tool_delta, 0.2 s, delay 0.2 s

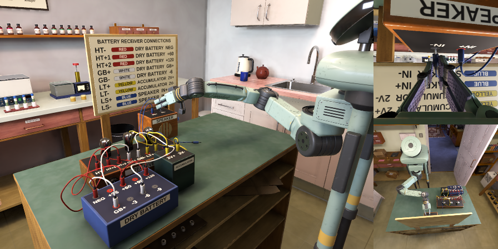R -129 318 1151, -69 44 58, -64 0 -76, 10. Base. Camera 482, 0 35 94, 100 -1 0

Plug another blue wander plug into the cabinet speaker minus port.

R503500496500504500497 B500500500
